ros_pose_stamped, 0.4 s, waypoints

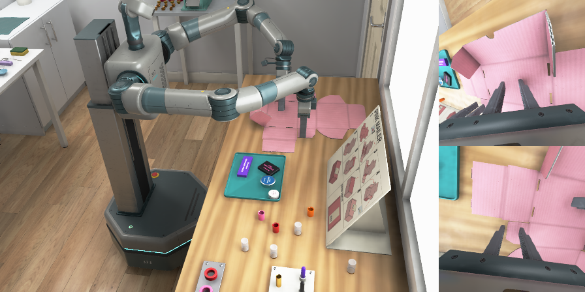R 754 -109 29, -1 9 -100, -1 100 9, 40. L 652 65 25, 1 -46 -89, 2 89 -46, 38. Base. Camera 787 -1622 1104, -20 77 -60, 98 19 -8
right_pose: {position: {x: 0.7540, y: -0.1086, z: 0.0285}, orientation: {x: 0.006, y: -0.999, z: -0.044, w: 0.004}}
right_gripper: {position: 0.0400}
left_pose: {position: {x: 0.6522, y: 0.0651, z: 0.0248}, orientation: {x: 0.008, y: 0.971, z: -0.237, w: 0.006}}
left_gripper: {position: 0.0377}
base: {forward: 0.0000, left: 0.0000, turn_left: 0.000}

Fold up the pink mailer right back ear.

right_pose: {position: {x: 0.7542, y: -0.0912, z: 0.0121}, orientation: {x: 0.006, y: -0.999, z: -0.043, w: 0.001}}
left_pose: {position: {x: 0.6478, y: 0.0632, z: 0.0097}, orientation: {x: 0.008, y: 0.971, z: -0.240, w: -0.003}}
left_gripper: {position: 0.0403}
base: {forward: 0.0000, left: -0.0001, turn_left: 0.000}
